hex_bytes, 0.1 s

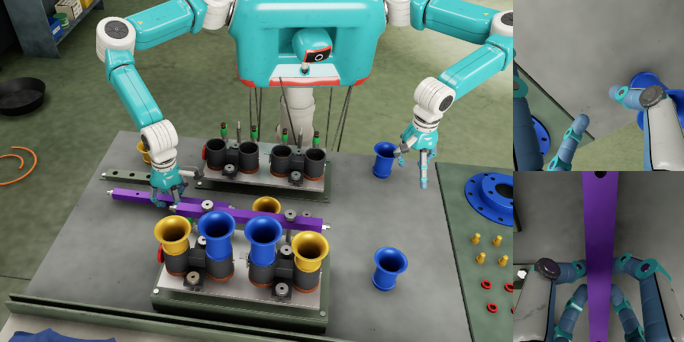R -226 886 817, 0 100 -1, -81 -1 -58, 27, tips 0 -19 122, 21 0 122, 0 21 122, -21 0 122. L 416 805 879, 0 100 1, -100 0 -3, 34, tips 0 24 123, 96 0 109, 0 -23 123, -96 0 109. Base. Camera 916, 0 69 72, 100 0 0

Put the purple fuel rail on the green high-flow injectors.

802772726800800800E7D800800800800800800800800800800800800800800800800800800BB0800800800800800800800800800800800800800800800
